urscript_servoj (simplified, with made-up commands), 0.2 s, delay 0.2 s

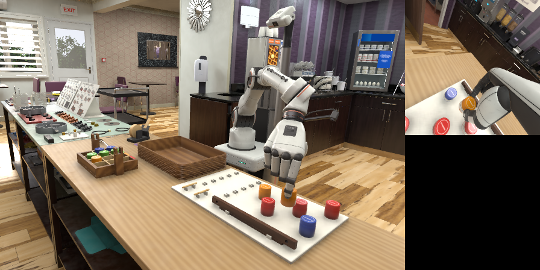R joints -50 44 55 -38 59 23, 611 596 906, -1 0 -100, 93 36 -1, 21, tips 22 38 176, 22 96 178, 9 64 89, -14 61 80, -31 59 72. Torso joints 374. Base. Camera 1314 938 1248, -68 -69 -25, -72 70 3
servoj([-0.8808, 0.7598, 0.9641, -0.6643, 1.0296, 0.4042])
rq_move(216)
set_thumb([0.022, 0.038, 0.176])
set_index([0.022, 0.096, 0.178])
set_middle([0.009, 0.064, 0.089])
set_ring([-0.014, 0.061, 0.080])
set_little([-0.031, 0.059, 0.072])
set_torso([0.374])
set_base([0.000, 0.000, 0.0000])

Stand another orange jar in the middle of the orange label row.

servoj([-0.8794, 0.7512, 0.9532, -0.6636, 1.0503, 0.3873])
rq_move(245)
set_thumb([0.023, 0.052, 0.173])
set_index([0.024, 0.082, 0.175])
set_ring([-0.015, 0.061, 0.079])
set_little([-0.030, 0.059, 0.073])
set_base([0.000, 0.000, -0.0001])
